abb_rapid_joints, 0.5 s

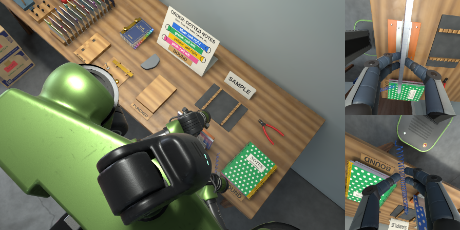R joints -60 -24 108 -39 -102 -62, 247 -88 101, 9 1 -100, -52 85 -4, 7, tips 0 -13 144, 12 12 146, -12 12 146. L joints -25 -20 115 -18 -59 -152, 380 114 151, 0 0 -100, 100 -2 0, 4, tips 0 10 144, 12 -11 146, -12 -11 146. Torso joints 826. Base. Camera 33 -53 1336, 26 23 -94, 65 -76 -1
T_ROB_R: MoveAbsJ [-60.3,-23.8,108.4,-39.3,-101.6,-61.8], vmax, fine, tool0;
T_ROB_R: g_MoveTo 7.4;
T_ROB_R: Set_thumb [0.0,-12.8,144.2];
T_ROB_R: Set_index [11.5,11.7,145.9];
T_ROB_R: Set_middle [-11.5,11.8,146.0];
T_ROB_L: MoveAbsJ [-24.9,-20.0,114.9,-17.9,-58.6,-151.9], vmax, fine, tool0;
T_ROB_L: g_MoveTo 4.2;
T_ROB_L: Set_thumb [0.0,10.4,144.4];
T_ROB_L: Set_index [11.5,-10.6,146.2];
T_ROB_L: Set_middle [-11.5,-11.1,145.7];
Set_torso [826.2];
Set_base [0.0,0.0,0.0];

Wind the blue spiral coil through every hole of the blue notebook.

T_ROB_R: MoveAbsJ [-75.8,-26.7,102.6,-69.9,-101.4,-59.8], vmax, fine, tool0;
T_ROB_R: g_MoveTo 0.0;
T_ROB_R: Set_thumb [0.0,-5.5,141.3];
T_ROB_R: Set_index [11.5,5.7,143.9];
T_ROB_R: Set_middle [-11.5,4.9,143.2];
T_ROB_L: g_MoveTo 0.0;
T_ROB_L: Set_thumb [0.0,4.8,142.3];
T_ROB_L: Set_index [11.5,-4.7,144.2];
T_ROB_L: Set_middle [-11.5,-6.3,143.9];
Set_base [-0.1,0.1,0.0];
